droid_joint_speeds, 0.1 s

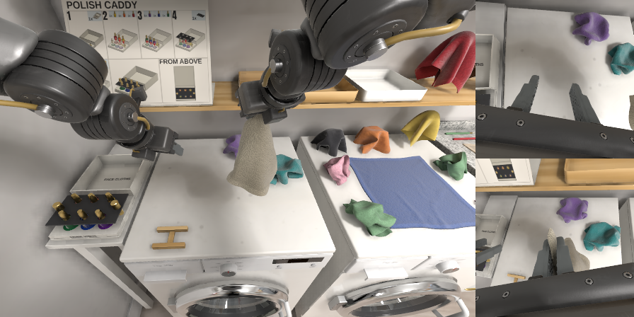R joints 137 17 -105 121 -65 -8 0, 536 -59 340, 69 21 -70, 29 -96 0, 8. L joints 138 23 -130 127 -46 -12 -6, 545 154 235, 59 -15 -79, -25 -97 0, 50. Torso joints 704. Base. Head -3 41. Camera 134 -4 558, 75 -4 -66, -5 -100 0

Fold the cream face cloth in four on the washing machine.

[0.00, 0.00, 0.00, 0.00, 0.00, 0.00, 0.00, 0.94, 0.00, 0.00, 0.00, 0.00, 0.00, 0.00, 0.00, 0.55, 0.000, 0.000, 0.000, 0.00, 0.00, 0.00]
